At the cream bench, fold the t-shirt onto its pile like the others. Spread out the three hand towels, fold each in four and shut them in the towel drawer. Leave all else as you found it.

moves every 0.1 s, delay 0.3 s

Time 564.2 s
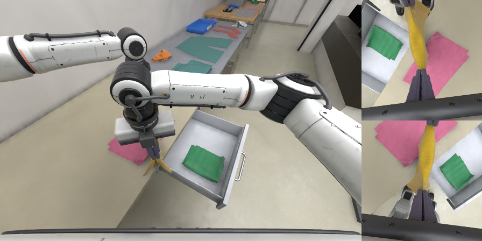C550 R477602299500600500597500524002e551547305 L466602343500600500403500477002e405528299 E500550

hold
hold
hold
hold
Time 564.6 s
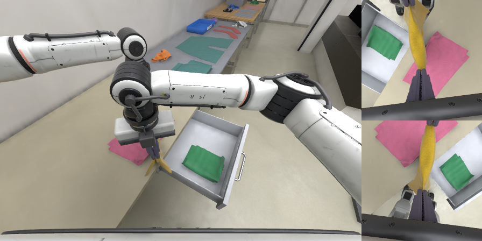C550 R477602299500600500597500524002e551547305 L466602343500600500403500477002e405528299 E500550

hold
hold
hold
hold
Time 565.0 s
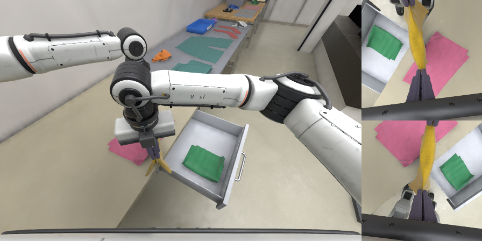C550 R477602299500600500597500524002e551547305 L466602343500600500403500477002e405528299 E500550

hold
hold
hold
hold
hold
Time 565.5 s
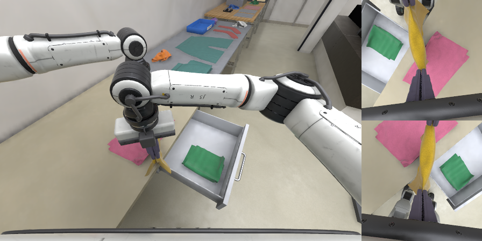C550 R477602299500600500597500524002e551547305 L466602343500600500403500477002e405528299 E500550

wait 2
R513498502500496500500 L508498501500496500500
R526498505500492500500e527492502 L515498502500492500500
R532499507500491500500e533486501 L519499503500491500500
R532500507500491500500e532491499 L519500503500491500500
R531500508500491500500 L518501503500490500500
R532501508500491499500 L519501503500490500500
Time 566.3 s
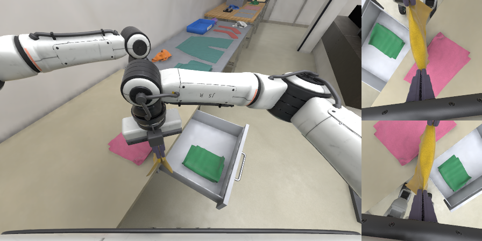C550 R486602301500600500594500533002e560543306 L471602344500600500405500468002e410528301 E500550

R533501509500491499500 L520501503501491499500
R534501510500491498500 L520501503501491499500
R534501511501490498500 L520501503502490498500
R535502512502490497500 L522502503502490498500
